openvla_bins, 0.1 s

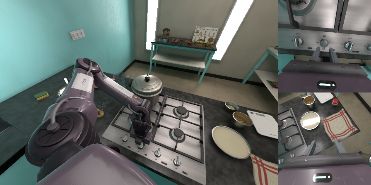R 484 306 260, 41 33 85, 70 48 -53, 62. L 10 296 614, 0 74 67, 92 27 -29, 31. Base. Head 46 42. Camera 1565, 0 -74 -67

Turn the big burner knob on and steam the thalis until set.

128 128 128 128 128 128 144 128 132 132 128 128 128 72 128 128 128 128 128
